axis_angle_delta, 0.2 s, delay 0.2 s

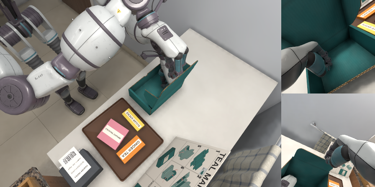R 819 53 319, 26 -8 -96, 91 -30 28, 0, tips 21 52 152, 29 64 154, 6 61 153. L 763 157 20, -15 2 -99, -94 30 15, 0, tips 19 -53 148, 33 -59 152, 5 -61 152. Base. Camera 915 -289 820, -25 37 -89, 83 55 0

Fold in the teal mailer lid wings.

right position: 0.1 0.1 -0.3; rotation: -0.19 0.93 0.31 0.1; thumb: 0.0 -0.2 0.0; index: 0.1 -0.1 0.0; middle: 0.0 0.2 0.1
left position: -0.1 0.1 -0.8; rotation: 0.11 0.97 0.23 0.4; thumb: 0.0 0.7 0.2; index: 0.1 -0.9 0.5; middle: -0.1 -0.4 0.3
base: 0.0 0.0 0.0
